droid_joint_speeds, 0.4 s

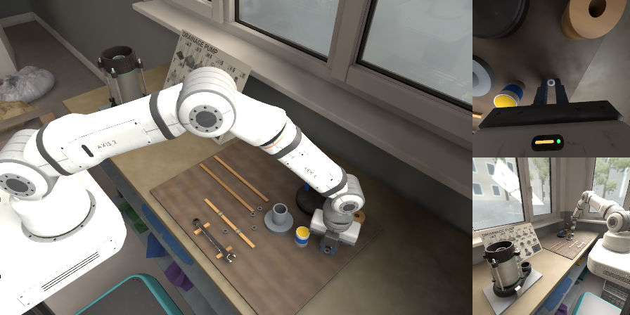R joints 43 63 73 0 44 -65, 546 -447 22, 0 0 -100, 38 -92 1, 14. Torso joints 563. Base. Camera 45 -650 809, 49 55 -68, 74 -67 -1

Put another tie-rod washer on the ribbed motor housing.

[-0.03, -0.16, 0.11, 0.00, 0.05, 0.03, 0.89, 0.001, 0.000, 0.000, 0.000]
